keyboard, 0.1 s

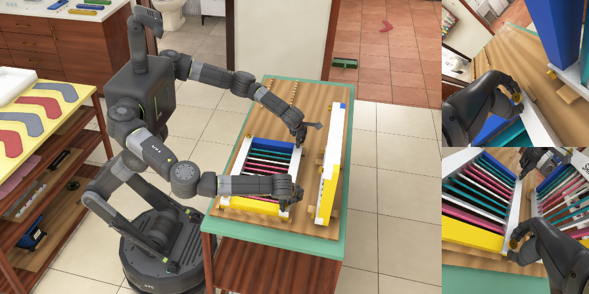R 204 1094 1016, 0 100 1, 49 -1 87, 28, tips 15 25 124, 24 68 125, 6 68 125, -10 41 66, -21 39 60. L 310 1095 1381, 0 100 -1, -42 0 -91, 28, tips 15 -25 124, 24 -68 126, 6 -68 126, -10 -40 66, -22 -39 60. Base. Camera 1171, -2 63 78, 100 3 0

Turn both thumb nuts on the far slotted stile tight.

R> r1 x1 L> a1 r1 x1
